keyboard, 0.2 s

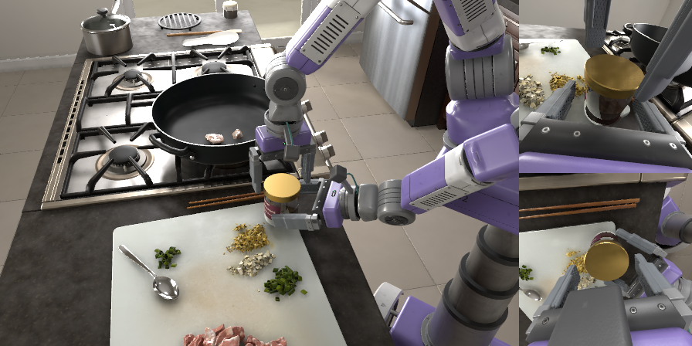R 39 571 666, -1 100 0, 96 1 30, 94. L 49 633 661, -91 29 31, 32 0 95, 94. Camera 691, -1 64 77, 100 1 0

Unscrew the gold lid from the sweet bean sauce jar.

R> a1 f8 w1 L> a12 f4 w5
